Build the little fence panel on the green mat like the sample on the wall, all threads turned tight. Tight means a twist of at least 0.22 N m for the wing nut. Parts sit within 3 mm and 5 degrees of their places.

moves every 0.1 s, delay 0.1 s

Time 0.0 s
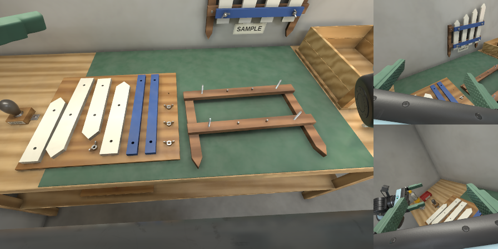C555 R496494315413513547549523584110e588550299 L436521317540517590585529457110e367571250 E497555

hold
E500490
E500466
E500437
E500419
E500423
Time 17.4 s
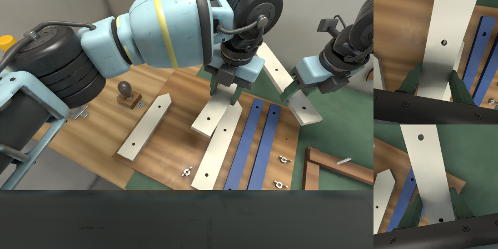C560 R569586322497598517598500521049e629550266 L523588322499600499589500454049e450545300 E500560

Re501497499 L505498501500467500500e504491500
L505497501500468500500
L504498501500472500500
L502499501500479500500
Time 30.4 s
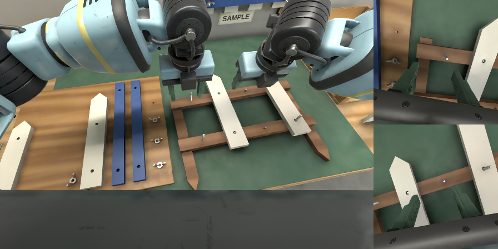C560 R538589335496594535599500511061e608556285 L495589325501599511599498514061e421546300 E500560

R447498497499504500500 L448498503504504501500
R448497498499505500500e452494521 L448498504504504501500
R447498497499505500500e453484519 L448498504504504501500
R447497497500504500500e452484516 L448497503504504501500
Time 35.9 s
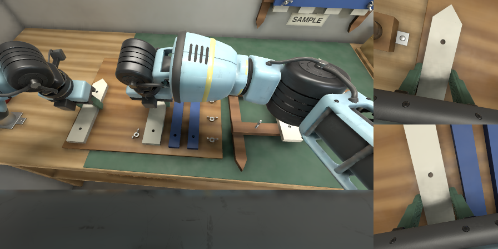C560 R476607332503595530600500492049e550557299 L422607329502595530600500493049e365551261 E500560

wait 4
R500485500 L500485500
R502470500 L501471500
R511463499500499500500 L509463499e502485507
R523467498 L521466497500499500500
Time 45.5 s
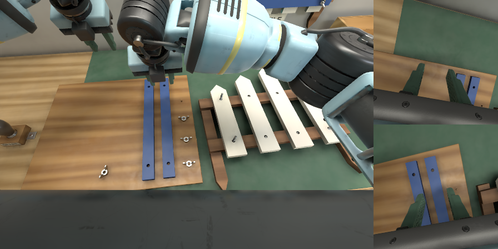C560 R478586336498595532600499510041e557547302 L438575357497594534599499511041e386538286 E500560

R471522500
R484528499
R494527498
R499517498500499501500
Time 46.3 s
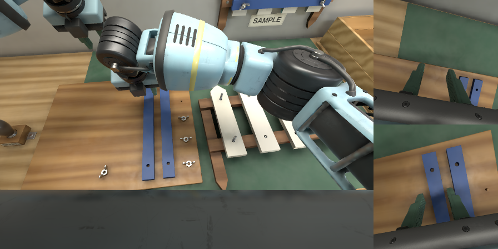C560 R467598336497594533599500510041e544552299 L436574358497594535600500510041e385537285 E500560

R501510500
R501518500
R501519500
R500516501
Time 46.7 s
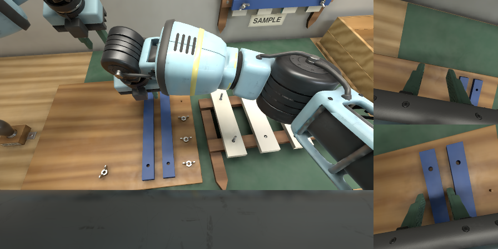C560 R467603336497594533599500510041e544554299 L436574358497594534600500510041e385537285 E500560

R500510501
R500503500
hold
R500500500500500500460
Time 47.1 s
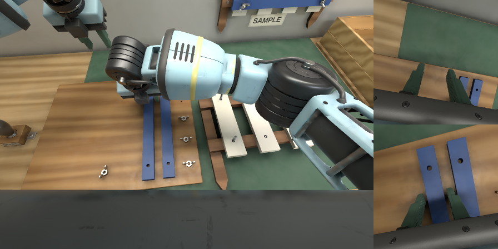C560 R467607336497594533599500510041e544556298 L436574358497594534600500510041e385537285 E500560

hold
hold
hold
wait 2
R500486500
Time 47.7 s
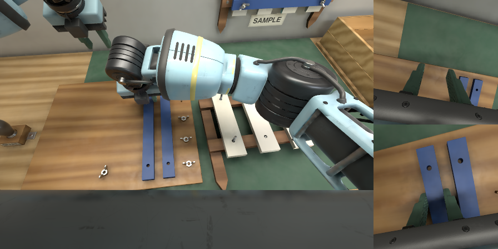C560 R467607336497594533599500510029e544556298 L436574358497594534600500510041e385537285 E500560

R501471499500499500500
R506463496500494500500
R513465491500487499500
R523474485500478499500
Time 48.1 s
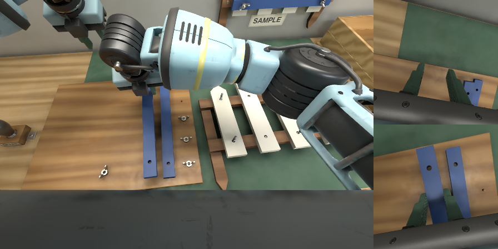C560 R469595335495594533599500517029e546551300 L436574358497594534600500510041e385537285 E500560

R530485479499471500500
R533491476499467500500
R533493475499466500500 L502501499
R533493474499466500500 L513504493
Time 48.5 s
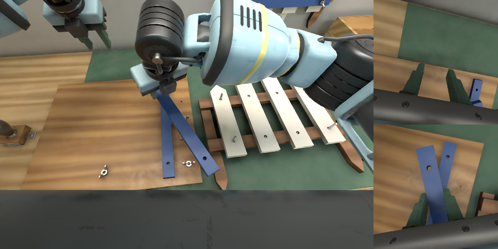C560 R481588326482594528583499556029e564549301 L436574358497594534600500510041e385537285 E500560

R533493474499466500500 L526508486
R534493474499465500500 L538512480e513502509
R534493475499466500500 L543514477e515502510
R534492474499466500500 L546515476500499500500
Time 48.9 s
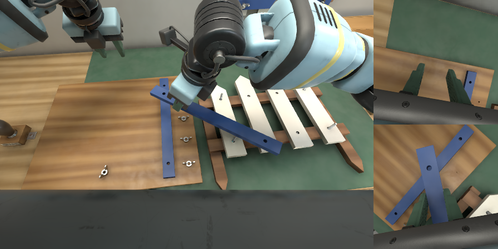C560 R496585315470594516545499589029e585549298 L448579352497594535600500510041e388539287 E500560

R535492474499466500500 L546515475
R535492475500466500500 L547514475
R534493475500467500500e532496483 L546516476500500500500
R529494479499472499500 L541520478
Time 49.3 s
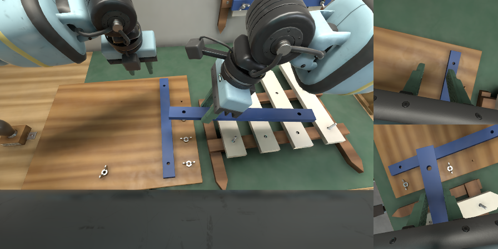C560 R510582304466594501496498600029e601549291 L468585341497594535599500511041e398541293 E500560

R522495484499479499500 L534524482
R512498491499488500500 L520529489
R504499497500496500500 L507528496
L500518500
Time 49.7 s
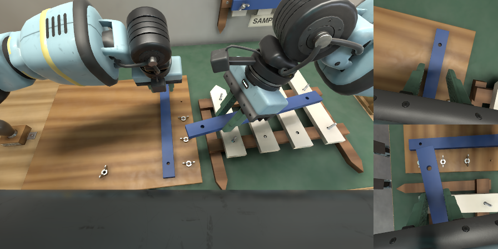C560 R518580298468594491470499596029e609548287 L480596335496594534599500511041e407547297 E500560

L499506501
hold
L500500500
L500501500
L500509501
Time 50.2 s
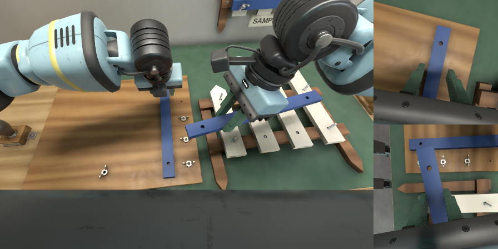C560 R518580298468594492471498596029e609548287 L480599335497594534599500511041e408549296 E500560

L501518501
L501520501
L501516500
R500500500 L500509500e501501500
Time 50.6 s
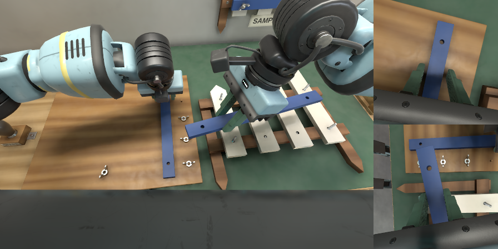C560 R518580298468594492471499596029e609548287 L480606336497594534599500511041e408553296 E500560

hold
hold
L500500500500500500460
hold
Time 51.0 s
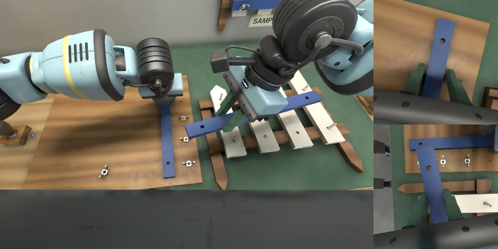C560 R518580298468594492471498596029e609548287 L480607336497594534599500511041e408553296 E500560

hold
hold
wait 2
L500488500
L500476500
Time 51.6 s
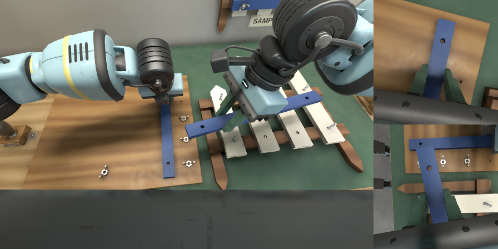C560 R518580298468594492471499596029e609548287 L480607336497594534599500511029e408553296 E500560

L498466502
R498501500 L495464503499501500500
R486504500 L487463508499502500500
R471507500 L480465513500504500500
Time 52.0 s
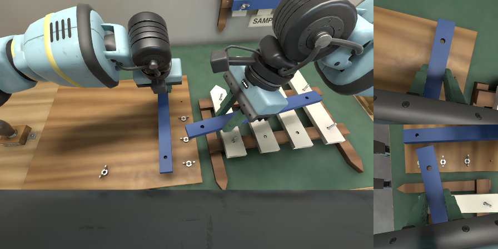C560 R518580298468594492471498596029e609548287 L479595336497594534599500510029e407547297 E500560

R458510501 L475467516500505500500
R453512501 L474469517500505500500
R458511500 L478474515500504500500
R468508500 L484481510500503500500
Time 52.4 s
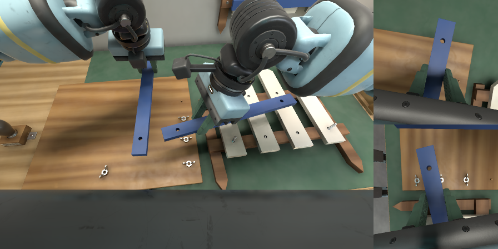C560 R502584298468594491470499596029e594550295 L470580342499594534600500504029e400540294 E500560

R483504500 L491490505500502500500
R494501500 L497497502
hold
hold
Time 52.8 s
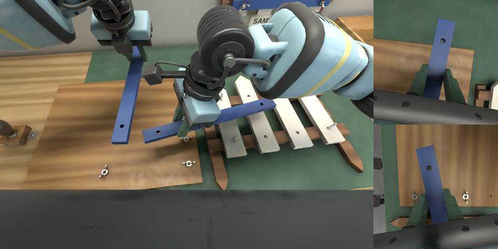C560 R493587298468594491471499596029e586552297 L465575345500594534600500500029e397538293 E500560

R501500500500500499500
B500496497
B499490492
B498483487
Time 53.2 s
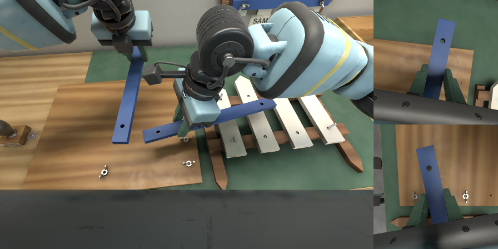C560 R493587298469595491471499596029e586552297 L465575345500594534600499500029e398538293 E500560

B497476483
B497471479
B496468476
B496466475
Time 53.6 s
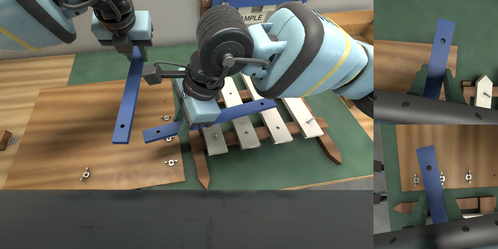C560 R493587298469595491471499596029e586552298 L465575345500594534600500500029e398538293 E500560

B496467475
B496468476
B496472479
B497477483
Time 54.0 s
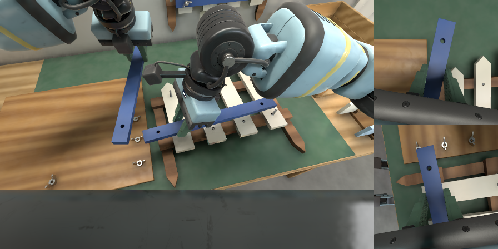C560 R493587298468594491471499596029e586552297 L465575345500594534600500500029e397538293 E500560

B498483487
L498500500 B499489492
hold
hold
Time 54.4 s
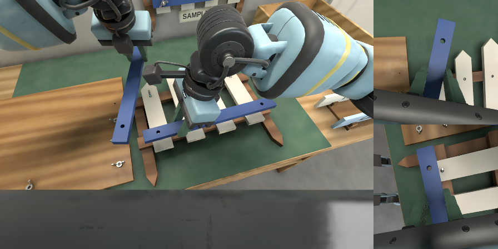C560 R493587298468594491471499596029e585552298 L465575345500594534600500501029e397538293 E500560

hold
hold
hold
hold
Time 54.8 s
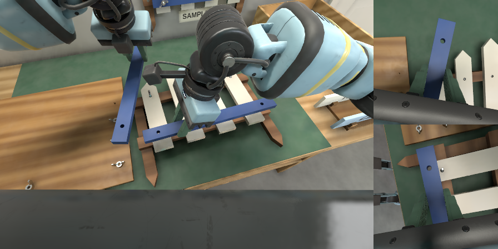C560 R493587298469595491471499596029e586552297 L465575345500594534600500500029e398538293 E500560

hold
R498504506
R497508511
R497510513
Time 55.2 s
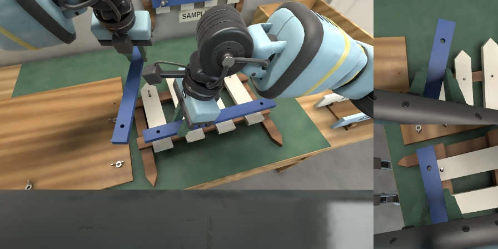C560 R493587299469595491471499596029e585552298 L465575345500594534600500500029e397538293 E500560

R497509512
R498507507
R499505502
R500505500
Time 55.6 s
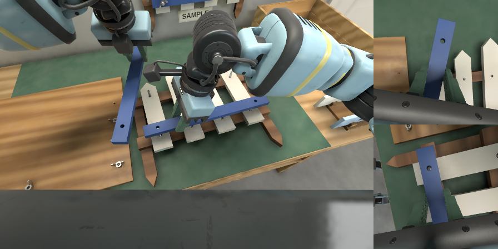C560 R492591304469595491471499596029e584554298 L465575345500594534600500500029e397538293 E500560

R501505500
R501506500
R500507500
hold
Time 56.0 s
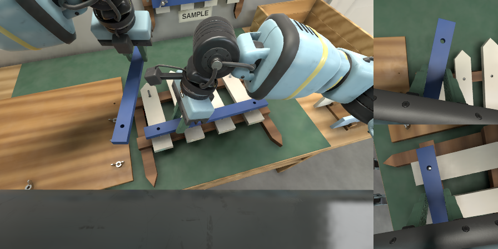C560 R492593304469595491471499596029e584555297 L465575345500594534600500500029e397538293 E500560

hold
R500500500
hold
R500501500
R500508500
R500515499
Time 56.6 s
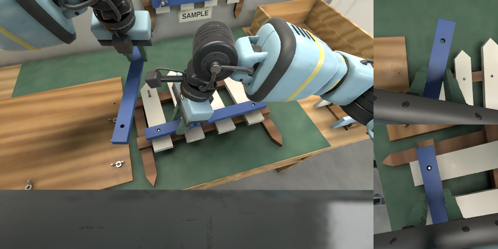C560 R492595304469595491471499596029e584556297 L465575345500594534600500500029e397538293 E500560

R500513500
hold
R500501500
hold
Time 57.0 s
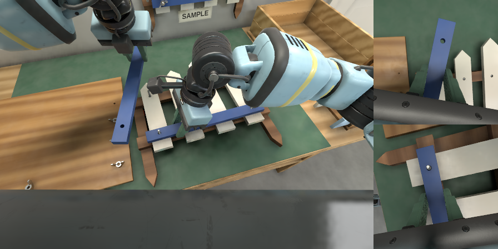C560 R492599304468595491471499596029e584558297 L465575345500594534600500500029e397538293 E500560

R500501500500500500512 L502500500500501500500
L514501500500508500500
R500499500 L527501500500517500500
R500487500 L540502500500525500500
R499475498500501500489 L548502499500529500500
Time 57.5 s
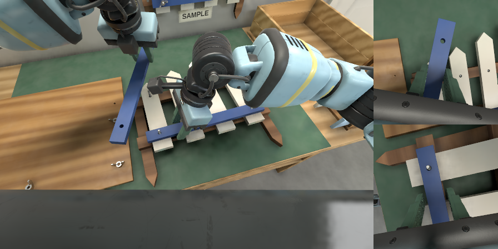C560 R492599304469595491471499596041e585558296 L471575345504594534599500488029e400538294 E500560

R493472490503504500500 L551503498500531499500
R487476481505508499500 L551502498500532499500
R481484473507512498500 L550502498500532499500
R478491468508515497500 L550502498500532499500
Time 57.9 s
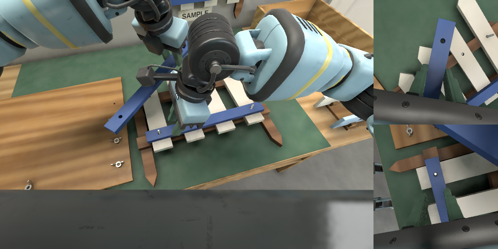C560 R489588300468595497477496597030e582552298 L492577345519594529584500446029e412539299 E500560

R476494466509515497500 L550503498501532500500
R477495468509515497500 L549504498501531500500
R481496473507512498500 L544510498500528499500
R486497480505509499500 L535517498500523499500
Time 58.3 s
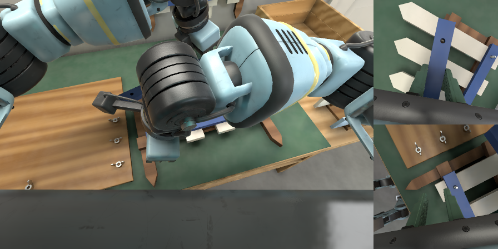C560 R479585286474595515497484599030e565547302 L513578344530594518550500414029e429541302 E500560

R493498489 L520523499501514500500
R498499496501502500500 L506524499
L500516500
hold
